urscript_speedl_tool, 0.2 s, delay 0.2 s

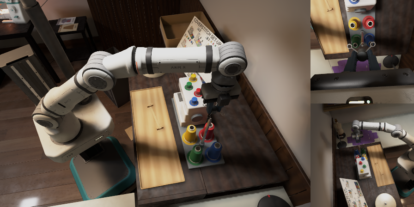R 179 555 386, 0 100 0, 99 0 15, 25. Base. Camera 1762, -4 80 60, 100 5 0

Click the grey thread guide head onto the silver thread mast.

speedl(in_tool([0.001, -0.004, 0.093, 0.00, 0.00, 0.00]), a=5)
rq_move(254)
set_base([0.000, 0.000, 0.00])
